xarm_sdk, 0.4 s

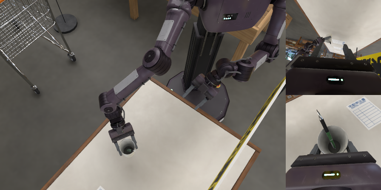R 551 -537 100, 68 22 -69, 30 -95 -1, 69. L 416 -229 278, 31 -64 -70, 79 59 -19, 65. Camera 922 -468 1343, -47 2 -88, 11 99 -3
right.set_servo_cartesian([551.4, -537.4, 100.1, -179.2, -46.0, 16.8])
right.set_gripper_position(536)
left.set_servo_cartesian([416.4, -229.2, 277.5, -164.7, 43.3, 137.4])
left.set_gripper_position(504)

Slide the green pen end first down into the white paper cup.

right.set_servo_cartesian([573.7, -613.1, 79.3, -180.1, -46.1, 2.0])
right.set_gripper_position(511)
left.set_servo_cartesian([416.4, -228.9, 277.2, -164.7, 43.3, 137.4])
